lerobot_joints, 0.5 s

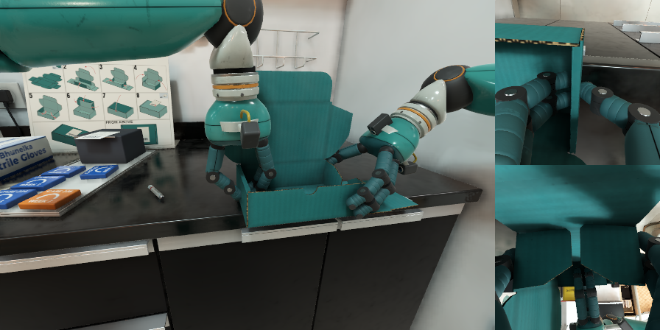R joints 57 58 -41 80 115 -75 -163, 508 -179 26, -7 73 -68, -100 -9 0, 113, tips 0 -66 145, 12 64 147, -12 64 147. L joints 85 28 -62 87 73 -93 -10, 486 -14 28, 9 -5 -99, -11 99 -6, 0, tips 0 9 142, 12 -9 144, -12 -9 144. Torso joints 469. Base. Head -3 20. Camera 199 -5 181, 94 -5 -34, -6 -100 0
{"right_j1.pos": 56.9, "right_j2.pos": 57.8, "right_j3.pos": -40.6, "right_j4.pos": 80.4, "right_j5.pos": 115.1, "right_j6.pos": -75.0, "right_j7.pos": -163.5, "right_grip.pos": 89, "right_thumb_x.pos": 0.0, "right_thumb_y.pos": -65.7, "right_thumb_z.pos": 144.7, "right_index_x.pos": 11.5, "right_index_y.pos": 63.9, "right_index_z.pos": 147.4, "right_middle_x.pos": -11.5, "right_middle_y.pos": 63.9, "right_middle_z.pos": 146.5, "left_j1.pos": 85.4, "left_j2.pos": 27.9, "left_j3.pos": -62.2, "left_j4.pos": 87.2, "left_j5.pos": 73.0, "left_j6.pos": -92.7, "left_j7.pos": -10.3, "left_grip.pos": 0, "left_thumb_x.pos": 0.0, "left_thumb_y.pos": 8.7, "left_thumb_z.pos": 142.4, "left_index_x.pos": 11.5, "left_index_y.pos": -8.7, "left_index_z.pos": 143.6, "left_middle_x.pos": -11.5, "left_middle_y.pos": -8.6, "left_middle_z.pos": 144.1, "t1.pos": 469.5, "forward.pos": 0.0, "left.pos": 0.0, "turn_left.pos": 0.0, "pan.pos": -3.3, "tilt.pos": 20.1}

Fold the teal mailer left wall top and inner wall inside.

{"right_j1.pos": 57.2, "right_j2.pos": 57.9, "right_j3.pos": -40.5, "right_j4.pos": 80.4, "right_j5.pos": 115.2, "right_j6.pos": -75.1, "right_j7.pos": -163.3, "right_grip.pos": 91, "right_thumb_x.pos": 0.0, "right_thumb_y.pos": -67.8, "right_thumb_z.pos": 145.2, "right_index_x.pos": 11.5, "right_index_y.pos": 63.2, "right_index_z.pos": 147.6, "right_middle_x.pos": -11.5, "right_middle_y.pos": 66.2, "right_middle_z.pos": 146.5, "left_j1.pos": 85.0, "left_j2.pos": 27.7, "left_j3.pos": -62.7, "left_j4.pos": 86.7, "left_j5.pos": 72.6, "left_j6.pos": -92.3, "left_j7.pos": -10.4, "left_grip.pos": 0, "left_thumb_x.pos": 0.0, "left_thumb_y.pos": -6.6, "left_thumb_z.pos": 134.4, "left_index_x.pos": 11.5, "left_index_y.pos": 2.0, "left_index_z.pos": 139.2, "left_middle_x.pos": -11.5, "left_middle_y.pos": 3.5, "left_middle_z.pos": 139.0, "t1.pos": 468.9, "forward.pos": 0.0, "left.pos": 0.0, "turn_left.pos": 0.0, "pan.pos": -3.3, "tilt.pos": 20.1}
